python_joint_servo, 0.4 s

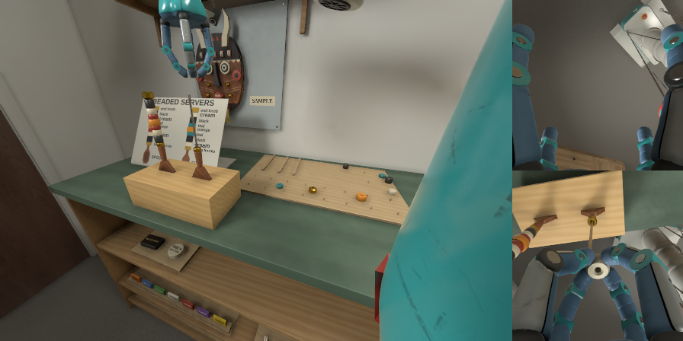R joints 90 62 -65 87 -80 103 79, 501 -286 1134, 0 -1 -100, -84 55 0, 15, tips 0 -13 123, 14 0 123, 0 15 123, -14 0 123. L joints 112 49 -67 78 -66 111 -30, 454 161 1274, 0 0 -100, 0 -100 0, 126, tips 0 73 123, 73 0 123, 0 -73 123, -73 0 123. Torso joints 478. Base. Head -49 26. Camera 137 -69 1103, 59 -68 -44, -75 -66 0
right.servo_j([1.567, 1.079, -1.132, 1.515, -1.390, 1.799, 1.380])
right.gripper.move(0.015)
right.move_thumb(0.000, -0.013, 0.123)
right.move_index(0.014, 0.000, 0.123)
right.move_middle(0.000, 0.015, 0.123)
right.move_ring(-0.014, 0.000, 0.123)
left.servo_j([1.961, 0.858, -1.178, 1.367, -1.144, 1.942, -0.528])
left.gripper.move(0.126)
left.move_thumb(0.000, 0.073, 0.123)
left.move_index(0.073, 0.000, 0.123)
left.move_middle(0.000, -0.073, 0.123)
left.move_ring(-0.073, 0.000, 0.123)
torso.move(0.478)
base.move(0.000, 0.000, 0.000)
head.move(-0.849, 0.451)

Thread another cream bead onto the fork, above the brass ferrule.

right.servo_j([1.580, 1.031, -1.135, 1.469, -1.399, 1.801, 1.337])
right.gripper.move(0.001)
right.move_thumb(0.000, -0.005, 0.119)
right.move_index(0.002, 0.000, 0.117)
right.move_middle(0.001, 0.001, 0.117)
right.move_ring(-0.004, 0.000, 0.117)
